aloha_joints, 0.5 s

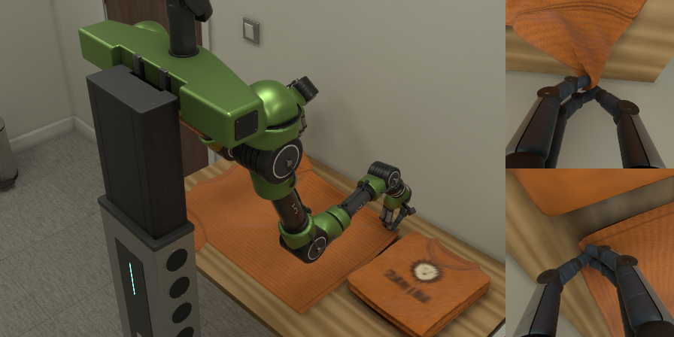R joints -1 17 87 -10 -64 -165, 636 -231 826, 0 0 -100, -97 23 0, 0, tips 0 -6 146, 12 2 147, -12 5 147. L joints -1 35 72 -41 -94 -91, 714 279 912, 21 0 -98, -1 100 0, 0, tips 0 3 146, 12 -7 147, -12 1 146. Torso joints 615. Base. Camera -701 -1036 2109, 55 60 -58, 74 -67 0
[-0.022, 0.607, 1.251, -0.707, -1.647, -1.593, 0.00, 0.000, 0.003, 0.146, 0.012, -0.007, 0.147, -0.012, 0.001, 0.146, -0.012, 0.288, 1.516, -0.169, -1.124, -2.881, 0.00, 0.000, -0.006, 0.146, 0.012, 0.002, 0.147, -0.012, 0.005, 0.147, 0.615, 0.000, 0.000, 0.000]

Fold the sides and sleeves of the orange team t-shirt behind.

[-0.032, 0.531, 1.446, -0.718, -1.719, -1.645, 0.00, 0.000, -0.026, 0.127, 0.012, 0.017, 0.134, -0.012, 0.021, 0.134, -0.011, 0.219, 1.635, -0.173, -1.097, -2.871, 0.00, 0.000, 0.023, 0.127, 0.012, -0.020, 0.134, -0.012, -0.018, 0.134, 0.615, 0.000, 0.000, 0.000]
